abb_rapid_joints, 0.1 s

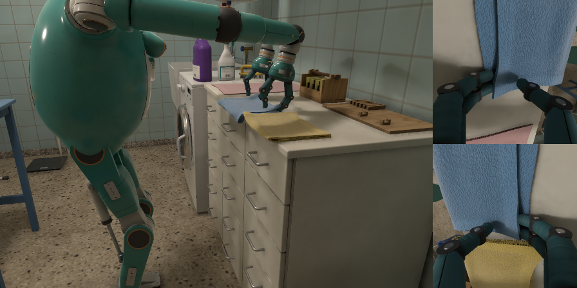R joints 84 27 -70 44 91 -97 34, 546 -130 887, -25 0 -97, 97 -1 -25, 35, tips 0 -27 145, 12 25 146, -12 25 146. L joints 89 13 -68 24 88 -98 27, 552 80 889, -27 1 -96, -96 1 27, 35, tips 0 27 146, 12 -25 146, -12 -25 146. Torso joints 487. Base. Camera 129 -1150 1133, 20 92 -34, 98 -21 -1
T_ROB_R: MoveAbsJ [84.4,26.7,-69.6,44.1,90.6,-96.5,33.9], vmax, fine, tool0;
T_ROB_R: g_MoveTo 34.7;
T_ROB_R: Set_thumb [0.0,-26.6,145.5];
T_ROB_R: Set_index [11.5,25.2,146.5];
T_ROB_R: Set_middle [-11.5,25.1,146.4];
T_ROB_L: MoveAbsJ [88.6,13.4,-67.6,24.4,87.9,-98.1,27.3], vmax, fine, tool0;
T_ROB_L: g_MoveTo 34.8;
T_ROB_L: Set_thumb [0.0,26.6,145.6];
T_ROB_L: Set_index [11.5,-25.2,146.4];
T_ROB_L: Set_middle [-11.5,-25.2,146.5];
Set_torso [487.4];
Set_base [0.0,0.0,0.0];

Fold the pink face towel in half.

T_ROB_R: MoveAbsJ [84.5,26.9,-69.6,44.8,90.2,-96.0,34.2], vmax, fine, tool0;
T_ROB_R: g_MoveTo 35.4;
T_ROB_R: Set_thumb [0.0,-27.0,145.2];
T_ROB_R: Set_index [11.5,26.1,146.0];
T_ROB_R: Set_middle [-11.5,26.1,146.3];
T_ROB_L: MoveAbsJ [88.2,14.5,-67.3,26.6,87.9,-97.4,28.2], vmax, fine, tool0;
T_ROB_L: g_MoveTo 34.9;
T_ROB_L: Set_thumb [0.0,26.4,145.5];
T_ROB_L: Set_index [11.5,-25.4,146.3];
T_ROB_L: Set_middle [-11.5,-25.3,146.4];
Set_base [0.0,-0.1,0.0];
